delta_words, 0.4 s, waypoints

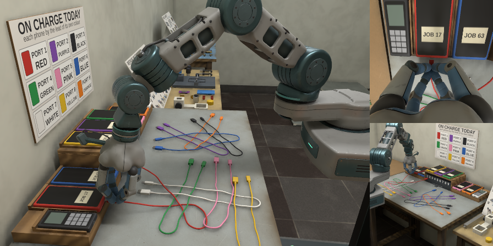R -162 476 601, -18 98 -6, 73 17 66, 2, tips 0 -13 158, 14 0 158, 0 8 157, -9 0 157. Base. Camera 530, 0 42 91, 100 0 0

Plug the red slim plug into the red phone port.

R left 5 away 1 tipaway 0 close 2t500526483i462500471m500466473r535500472 B500500500
